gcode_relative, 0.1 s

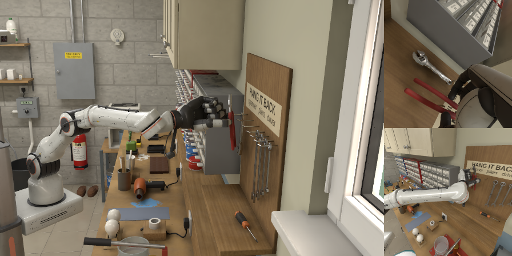R 317 -836 316, 47 -88 8, 88 47 0, 18, tips 24 39 154, 24 93 156, 9 64 89, -14 61 80, -31 60 72. Camera -761 -1529 651, 75 61 -28, 64 -77 2

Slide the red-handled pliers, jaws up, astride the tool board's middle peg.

G91 G1 X4.3 Y-4.7 Z-0.6 A0.0 B0.0 C0.0 S3.2
